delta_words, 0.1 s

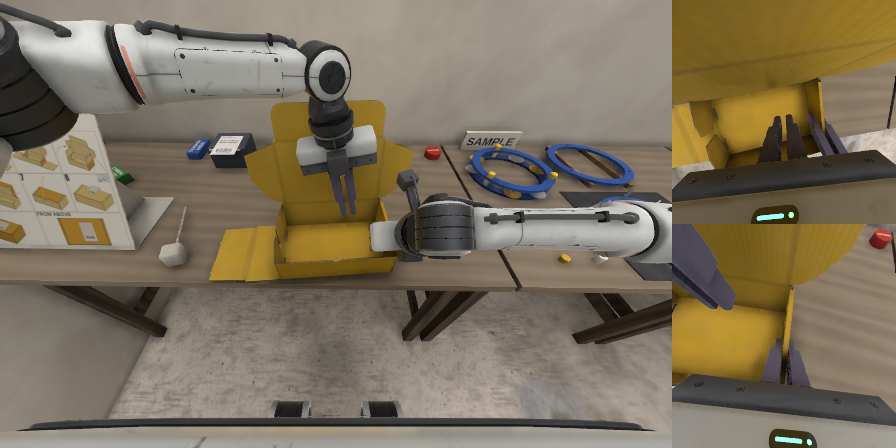R 118 420 319, -4 82 57, 100 0 7, 9. L 26 345 348, 17 98 2, 98 -17 5, 9. Base. Head 0 49. Camera 1241, 0 75 66, 100 0 0

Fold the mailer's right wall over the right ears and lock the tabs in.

R tipaway 0 close 1 L right 49 down 4 away 8 tipright 4 close 3 B500500500
